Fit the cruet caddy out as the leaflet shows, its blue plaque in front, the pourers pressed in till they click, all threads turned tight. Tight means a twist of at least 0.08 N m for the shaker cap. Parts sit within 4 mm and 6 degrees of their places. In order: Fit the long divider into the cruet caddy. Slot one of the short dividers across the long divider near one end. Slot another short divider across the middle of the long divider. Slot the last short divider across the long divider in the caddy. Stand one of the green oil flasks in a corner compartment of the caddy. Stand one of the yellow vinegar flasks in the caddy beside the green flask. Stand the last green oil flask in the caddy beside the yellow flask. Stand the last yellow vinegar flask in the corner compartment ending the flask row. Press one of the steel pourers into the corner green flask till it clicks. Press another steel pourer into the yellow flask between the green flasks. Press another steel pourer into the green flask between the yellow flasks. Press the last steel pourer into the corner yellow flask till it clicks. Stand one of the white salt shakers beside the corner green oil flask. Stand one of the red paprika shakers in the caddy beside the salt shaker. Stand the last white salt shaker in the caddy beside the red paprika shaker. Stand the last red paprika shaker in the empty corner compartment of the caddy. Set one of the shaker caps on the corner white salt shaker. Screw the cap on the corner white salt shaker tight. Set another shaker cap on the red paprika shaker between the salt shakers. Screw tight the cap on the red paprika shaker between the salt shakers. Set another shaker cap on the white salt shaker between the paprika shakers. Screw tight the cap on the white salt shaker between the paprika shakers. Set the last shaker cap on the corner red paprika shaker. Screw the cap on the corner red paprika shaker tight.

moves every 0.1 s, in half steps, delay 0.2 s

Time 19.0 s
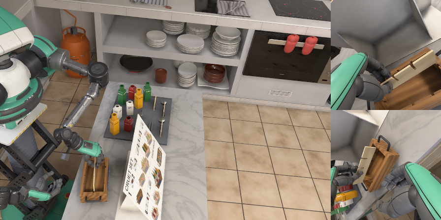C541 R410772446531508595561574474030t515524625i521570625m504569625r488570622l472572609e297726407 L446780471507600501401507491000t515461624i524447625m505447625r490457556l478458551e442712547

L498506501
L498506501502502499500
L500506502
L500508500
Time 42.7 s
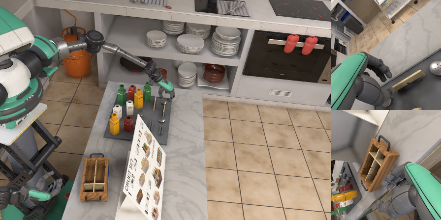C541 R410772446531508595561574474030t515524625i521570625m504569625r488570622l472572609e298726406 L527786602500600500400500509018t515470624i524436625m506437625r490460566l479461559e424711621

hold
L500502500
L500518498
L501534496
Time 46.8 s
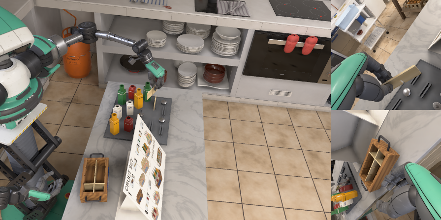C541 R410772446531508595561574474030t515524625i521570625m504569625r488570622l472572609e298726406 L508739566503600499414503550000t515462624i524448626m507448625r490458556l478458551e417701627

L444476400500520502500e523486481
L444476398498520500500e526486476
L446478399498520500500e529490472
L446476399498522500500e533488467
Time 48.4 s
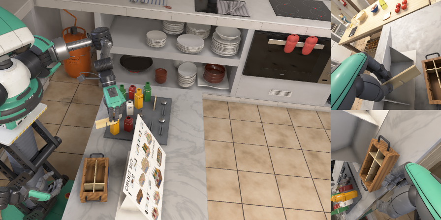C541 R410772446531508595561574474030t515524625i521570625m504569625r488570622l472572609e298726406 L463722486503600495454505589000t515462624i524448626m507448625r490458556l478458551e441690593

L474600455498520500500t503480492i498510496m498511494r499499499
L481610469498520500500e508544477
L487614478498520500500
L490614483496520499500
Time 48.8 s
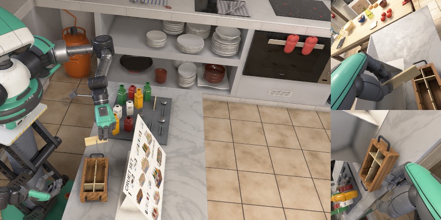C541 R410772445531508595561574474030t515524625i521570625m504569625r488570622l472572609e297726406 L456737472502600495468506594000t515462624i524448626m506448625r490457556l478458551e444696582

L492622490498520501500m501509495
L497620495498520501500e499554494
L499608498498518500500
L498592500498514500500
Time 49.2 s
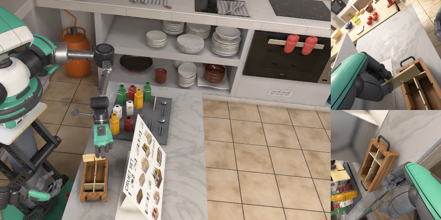C541 R410772445531508595561574474030t515524625i521570625m504569625r488570622l472572609e298725406 L453760468501600494481507598000t515462624i525448626m504448625r490457556l478458551e445707579

L498558500
L500530502
hold
hold
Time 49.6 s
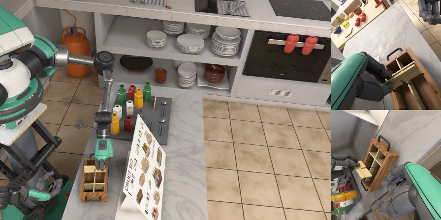C541 R410772446531508595561574474030t515524625i521570625m504569625r488570622l472572609e298726406 L453779467500600493491507599000t516462624i525448626m505448625r490457556l478458551e445715577

L500500500500500498500
L499500498501500496500
L497502495501500494500t501479492m501510495
L495502495500500492500
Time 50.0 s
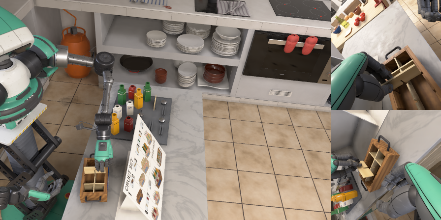C541 R410772446531508595561574474030t515524625i521570625m504569625r488570622l472572609e298726406 L453780467501600493491507599000t516462624i525448626m505448625r490457556l478458551e444716577

L495502495500500492500
L497504497501500494500
L498506500
L500508500
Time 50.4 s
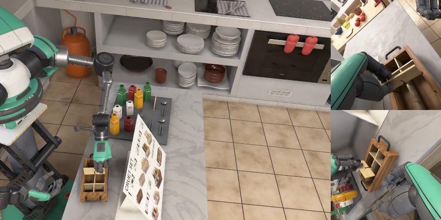C541 R410772446531508595561574474030t515524625i521570625m504569625r488570622l472572609e298726406 L453780466505600493491508599000t516462624i525448626m507448625r490457556l478458551e445716576

L500508500
L498504501
L496502501
L500504502499500506500
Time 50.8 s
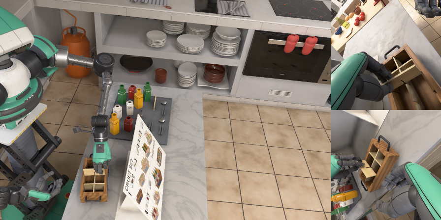C541 R410772446531508595561574474030t515524625i521570625m504569625r488570622l472572609e298726406 L453782466507600494491507599000t516462624i525448626m507448625r490457556l478458551e444716575

L504508501499500512500
L506510501499500512500
L504510499
hold
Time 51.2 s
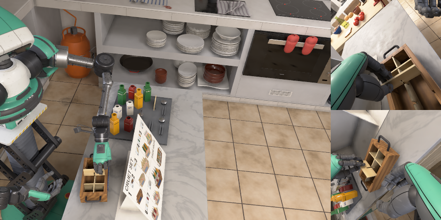C541 R410772446531508595561574474030t515524625i521570625m504569625r488570622l472572609e298726406 L452783467503600493491507599000t516462624i525448626m507448625r490457556l478458551e444717576

L500502500
hold
hold
L500502500
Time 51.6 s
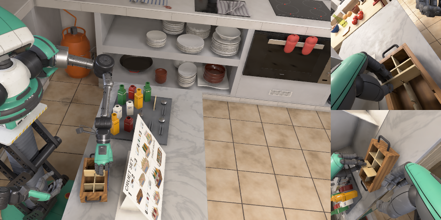C541 R410772446531508595561574474030t515524625i521570625m504569625r488570622l472572609e298726406 L453784466500600493491507599000t516462624i525448626m508448625r490457556l478458551e444718575

L500510500500498500500
L498518500500496498500
L498526500e499506496
L498532500e499506494
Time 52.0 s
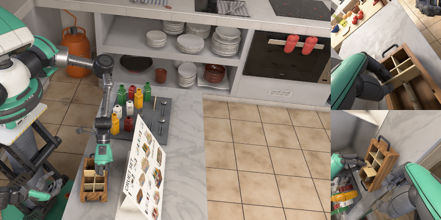C541 R410772446531508595561574474030t515524625i521570625m504569625r488570622l472572609e298726406 L453785466500600493490507599000t516462624i525448626m508448625r490457556l478458551e444718575

L500536500t502479491m498511494
L500534500
L500522502
L500508502
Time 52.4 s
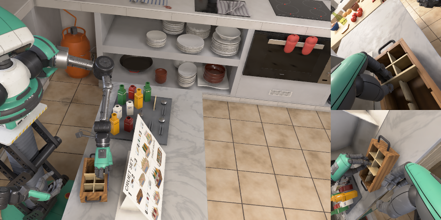C541 R410772446531508595561574474030t515524625i521570625m504569625r488570622l472572609e298726406 L453791466501600493489507599000t516462624i525448626m508448625r490457556l478458551e444720574

hold
hold
hold
hold
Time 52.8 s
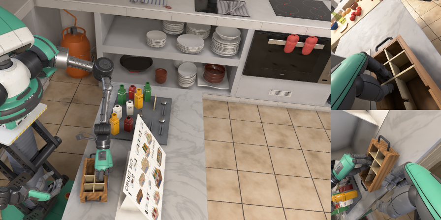C541 R410772446531508595561574474030t515524625i521570625m504569625r488570622l472572609e298726406 L453794466501600493489507599000t516462624i525448626m508448625r490457556l478458551e444722574

L500500500t501489496i498505498m498506497
L500498500t500500501i500501500m500501500
Lt500501500i500499500m500499500
L500496500t500501500i500498500m501498500
Lt500501499i500497499m500498499
Lt500502499i500497499m500497499
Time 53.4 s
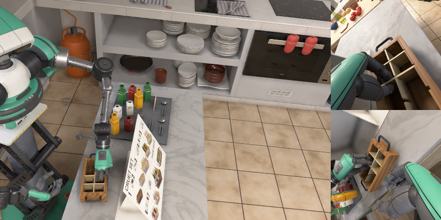C541 R410772446531508595561574474030t515524625i521570625m504569625r488570622l472572609e298726406 L453794466501600493489507599001t516464625i525448626m508447626r490457556l478458551e444722574

Lt500505500i500492500m500492500r500502504l501502502
Li499494500m499493500r500501504l500501503
Lt499501500r500502507l501502506
L500478500500498500500i499499500m498499500
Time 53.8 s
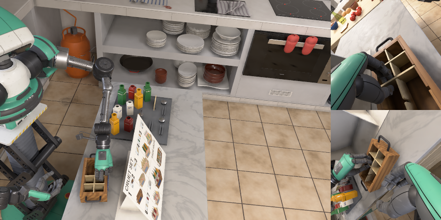C541 R410772446531508595561574474030t515524625i521570625m504569625r488570622l472572609e298726406 L453793466501600493489507599008t516466624i525443625m508443625r490458556l478459552e444721574

L500440500500494500500r500500503l500500502
L501402502500488500500r500500502l500500502
L503384505500484500500r500500502
L504380509502480500500e506442518
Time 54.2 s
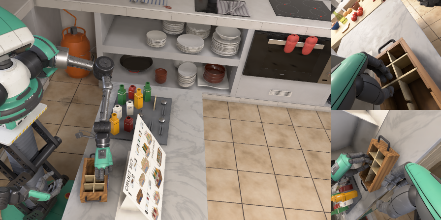C541 R410772446531508595561574474030t515524625i521570625m504569625r488570622l472572609e298726406 L453789466501600493487507599013t515468624i524439625m506439625r490459563l478461557e444720575

L507378514502478500500r500500502l501500501e504438517
L509378521502478500500e501438521
L511384529502478500500e497444528
L519390542502478500500t500502500i500498500m500498500
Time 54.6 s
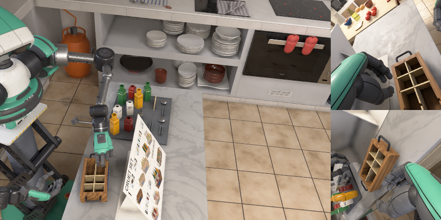C541 R410772446531508595561574474030t515524625i521570625m504569625r488570622l472572609e298726406 L454765468502600494475507596013t515467624i524439625m506439625r490459565l478461559e445709579

L525398557502478500500
L533418576502480500500t500502500i500498500
L541442594502480500500
L547470606501478502500e467492585
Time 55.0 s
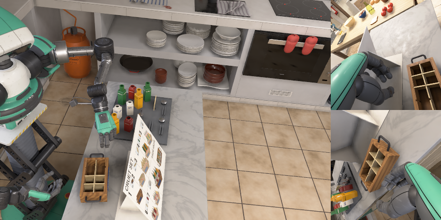C541 R410772445531508595561574474030t515524625i521570625m504569625r488570622l472572609e298726406 L457743476503600495460506591016t515469624i524438625m506437625r490459566l479461559e444699586

L549492613501478502500e459496585
L549504613501478502500
L547504612502478500500
L547510612504478501500
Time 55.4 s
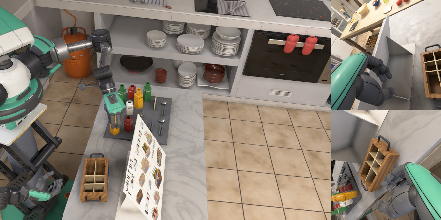C541 R410773446531508595561575474030t515524625i521570625m504569625r488570622l472572609e298726406 L466735496503600495447506585018t515470624i524437625m506437625r490459566l479461559e438697603

L547506612504480501500
L549506613501480502500
L549506613501478502500
L549506613502478500500
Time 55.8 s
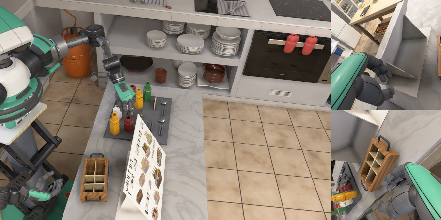C541 R410772446531508595561574474030t515524625i521569625m504569625r488570622l472572609e298725406 L475736518503600497435504576018t515470624i524437625m506437625r490459566l479461559e428699617

L547506612502478500500
L547506612502478500500
L547506612501478502500
L548506610502478500500
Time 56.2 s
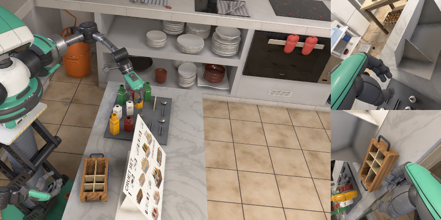C541 R410772446531508595561574474030t515524625i521570625m504569625r488570622l472572609e298725406 L485738541503600498424504565018t515470624i524437625m506437625r490459566l479461559e417701627

L550504611502478500500
L549506613502478500500
L547508612501478502500
L546514610500478500500
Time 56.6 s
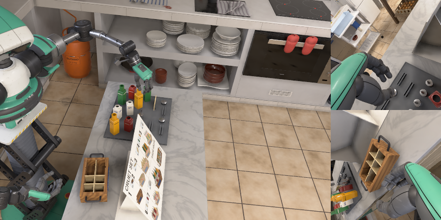C541 R410772446531508595561574474030t515524625i521570625m504569625r488570622l472572609e298725406 L495739563502600499415503553018t515470624i524437625m506437625r490459566l479461559e410702632

L546524608500478500500
L542546599502478500500
L537568587502478500500
L531590569502478500500
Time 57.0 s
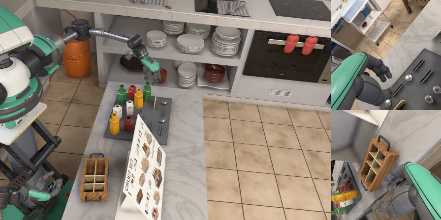C541 R410772446531508595561574474030t515524625i521570625m504569625r488570622l472572609e298725406 L504742586501600499408502539018t515470624i524437625m506437625r490459566l479461559e407702634

L522604553500478500500
L514614534500478500500
L509620523502478500500
L505618512502480500500
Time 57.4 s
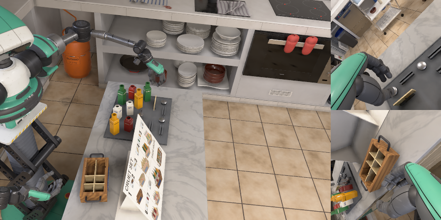C541 R410772446531508595561574474030t515524625i521570625m504569625r488570622l472572609e298725406 L511758601500600499403501525018t515470624i524437625m506437625r490459566l479461559e408704634

L503610505500484500500e524514487
L500582500500488498500
L500538498
hold
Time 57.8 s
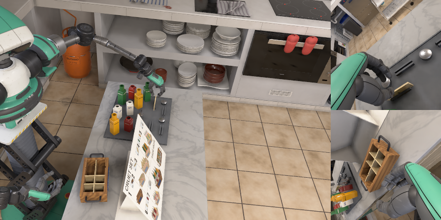C541 R410772446531508595561574474030t515524625i521569625m504569625r488570622l472572609e298725406 L512781604499600500401499512018t515470624i524437625m506437625r490459566l479461559e412707631

hold
hold
hold
hold
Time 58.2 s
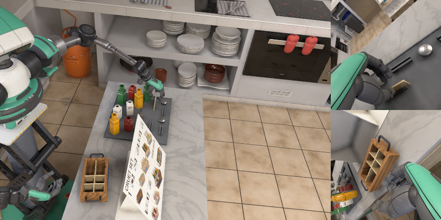C541 R410772446531508595561574474030t515524625i521570625m504569625r488570622l472572609e298726406 L512786604500600500400500509018t515470624i524437625m506437625r490459566l479461559e413708630

L500502498
hold
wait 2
L499518498
L499536498500498500500
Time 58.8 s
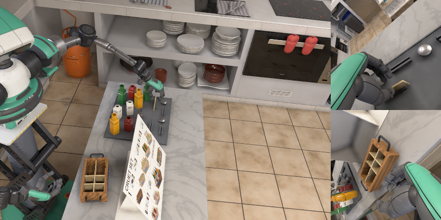C541 R410772446531508595561574474030t515524625i521570625m504569625r488570622l472572609e298726406 L512787604500600500400500509018t515470624i524437625m506437625r490459566l479461559e413708630

L498546500
L500538500
L498526500
hold
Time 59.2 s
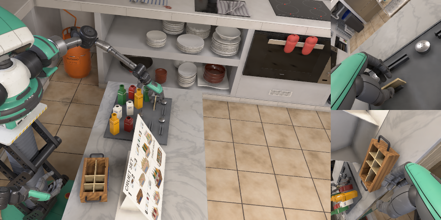C541 R410772446531508595561574474030t515524625i521570625m504569625r488570622l472572609e298726406 L512793604500600500400500508018t515470624i524437625m506437625r490459566l479461559e414709629

L500500502
Lt500497500i500502500m500502500
Lt500495500i500505500m500505500
hold
Lt500496500i500505500m500505500
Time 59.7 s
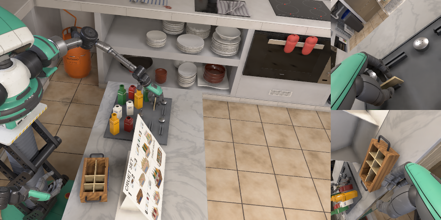C541 R410772446531508595561574474030t515524625i521570625m504569625r488570622l472572609e298726406 L512795604500600500400500508017t515469624i524437625m506437625r490459566l479461559e415710628

Lt500496500i500505500m500505500
Lt500496500i500505500m500505500
Lt500496500i500505500m500505500
Lt500499500i500502500m500501500
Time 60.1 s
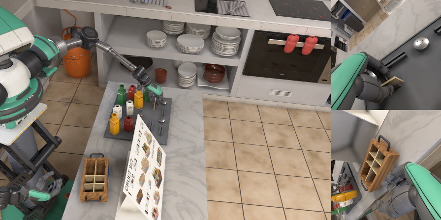C541 R410772446531508595561574474030t515524625i521570625m504569625r488570622l472572609e298726406 L512795604500600500400500508005t515464624i524443625m506443625r490459566l479461559e415710628

Lt501492497i499503498m500503498r500500499l500500499
Lt502483493i498506497m499506496r500500497l500500497
Lt503479491i497509496m499509495
Lt502481492r500500497
